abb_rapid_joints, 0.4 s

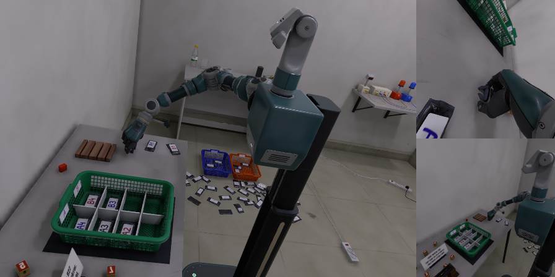R joints 64 66 -96 83 124 -31 -91, 539 -304 19, 29 -8 -95, 27 96 0, 15, tips 16 26 123, 16 67 124, 7 45 63, -10 43 57, -22 42 52. Torso joints 764. Base. Camera 371 823 784, -13 -86 -49, -98 4 21
MoveAbsJ [64.4,65.8,-95.9,83.5,124.1,-31.2,-91.2], vmax, fine, tool0;
g_MoveTo 14.8;
Set_thumb [16.2,26.3,122.9];
Set_index [16.1,67.1,124.3];
Set_middle [6.5,45.0,63.4];
Set_ring [-10.3,42.6,56.7];
Set_little [-21.9,41.6,51.6];
Set_torso [764.1];
Set_base [0.0,0.0,0.0];

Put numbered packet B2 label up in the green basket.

g_MoveTo 18.1;
Set_thumb [15.6,22.7,123.5];
Set_index [15.3,69.3,125.7];
Set_middle [6.6,43.7,67.4];
Set_ring [-10.0,42.0,59.1];
Set_little [-20.8,40.8,54.4];
